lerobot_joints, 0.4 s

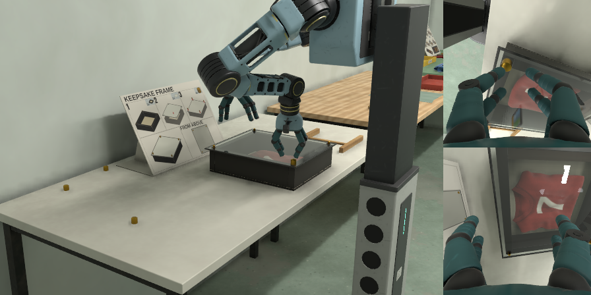R joints 65 21 -87 69 78 -82 -132, 490 -99 972, -16 0 -99, -99 0 16, 112, tips 18 -66 131, 19 66 131, -19 66 131, -19 -66 131. L joints 49 31 -109 125 31 -73 -54, 213 26 927, 7 -17 -98, 94 35 0, 30, tips 19 20 131, 19 -26 133, -19 -26 131, -19 26 131. Torso joints 893. Base. Camera -553 1505 1446, 55 -78 -30, -82 -57 0
{"right_j1.pos": 65.4, "right_j2.pos": 20.6, "right_j3.pos": -87.1, "right_j4.pos": 68.6, "right_j5.pos": 77.6, "right_j6.pos": -82.4, "right_j7.pos": -131.8, "right_grip.pos": 100, "right_thumb_x.pos": 18.4, "right_thumb_y.pos": -65.8, "right_thumb_z.pos": 130.9, "right_index_x.pos": 18.6, "right_index_y.pos": 65.9, "right_index_z.pos": 130.9, "right_middle_x.pos": -18.6, "right_middle_y.pos": 65.7, "right_middle_z.pos": 131.1, "right_ring_x.pos": -18.6, "right_ring_y.pos": -65.7, "right_ring_z.pos": 131.0, "left_j1.pos": 49.3, "left_j2.pos": 31.3, "left_j3.pos": -109.5, "left_j4.pos": 124.9, "left_j5.pos": 31.0, "left_j6.pos": -73.1, "left_j7.pos": -53.9, "left_grip.pos": 26, "left_thumb_x.pos": 18.7, "left_thumb_y.pos": 20.0, "left_thumb_z.pos": 131.0, "left_index_x.pos": 18.6, "left_index_y.pos": -25.8, "left_index_z.pos": 133.3, "left_middle_x.pos": -18.6, "left_middle_y.pos": -25.9, "left_middle_z.pos": 131.3, "left_ring_x.pos": -18.6, "left_ring_y.pos": 25.9, "left_ring_z.pos": 131.1, "t1.pos": 893.0, "forward.pos": 0.0, "left.pos": 0.0, "turn_left.pos": 0.0}

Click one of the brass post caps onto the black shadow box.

{"right_j1.pos": 65.4, "right_j2.pos": 20.5, "right_j3.pos": -87.1, "right_j4.pos": 68.4, "right_j5.pos": 77.6, "right_j6.pos": -82.3, "right_j7.pos": -131.9, "right_grip.pos": 100, "right_thumb_x.pos": 18.4, "right_thumb_y.pos": -65.9, "right_thumb_z.pos": 130.9, "right_index_x.pos": 18.6, "right_index_y.pos": 65.8, "right_index_z.pos": 130.9, "right_middle_x.pos": -18.6, "right_middle_y.pos": 66.0, "right_middle_z.pos": 131.7, "right_ring_x.pos": -18.6, "right_ring_y.pos": -66.1, "right_ring_z.pos": 130.8, "left_j1.pos": 47.4, "left_j2.pos": 29.6, "left_j3.pos": -110.6, "left_j4.pos": 125.3, "left_j5.pos": 28.0, "left_j6.pos": -74.7, "left_j7.pos": -51.4, "left_grip.pos": 22, "left_thumb_x.pos": 18.4, "left_thumb_y.pos": 20.1, "left_thumb_z.pos": 131.0, "left_index_x.pos": 18.6, "left_index_y.pos": -20.8, "left_index_z.pos": 131.3, "left_middle_x.pos": -18.6, "left_middle_y.pos": -25.5, "left_middle_z.pos": 131.5, "left_ring_x.pos": -18.6, "left_ring_y.pos": 25.7, "left_ring_z.pos": 131.1, "t1.pos": 893.2, "forward.pos": -0.1, "left.pos": -0.1, "turn_left.pos": 0.0}
